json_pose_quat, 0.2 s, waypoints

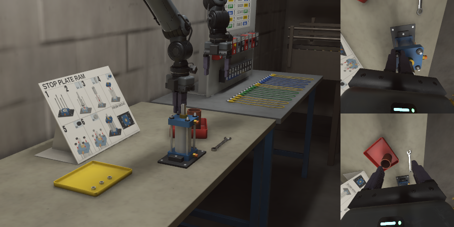R 304 -311 255, 0 0 -100, -100 0 0, 76. L 333 -33 165, 0 0 -100, -95 31 0, 12. Base. Camera -311 1336 564, 43 -86 -26, -89 -45 1
{"right": {"position": [0.304, -0.311, 0.255], "rotation": [0.001, -0.708, 0.706, 0.000], "gripper": 0.076}, "left": {"position": [0.333, -0.033, 0.165], "rotation": [0.000, -0.586, 0.810, 0.000], "gripper": 0.012}, "base": [0.000, 0.000, 0.000]}

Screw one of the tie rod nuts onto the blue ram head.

{"right": {"position": [0.303, -0.311, 0.255]}, "left": {"rotation": [0.001, -0.373, 0.928, 0.000], "gripper": 0.008}}
